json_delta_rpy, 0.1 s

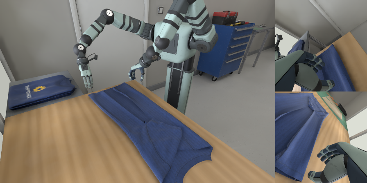R 594 -204 95, -1 0 -100, 40 92 0, 38, tips 13 14 104, 18 65 105, 3 65 105, -10 65 102. L 378 -29 112, 0 0 -100, -18 98 0, 38, tips 13 -14 104, 18 -64 106, 3 -64 106, -10 -65 102. Base. Camera 976 517 517, -63 -57 -52, -68 74 0

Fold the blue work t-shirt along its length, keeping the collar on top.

{"right": {"position": {"x": -0.9, "y": 0.2, "z": -3.7}, "rotation": {"roll": 0.3, "pitch": 0.2, "yaw": 2.3}}, "left": {"position": {"x": -1.6, "y": -16.1, "z": -4.3}, "rotation": {"roll": -0.7, "pitch": -0.2, "yaw": -2.8}}}
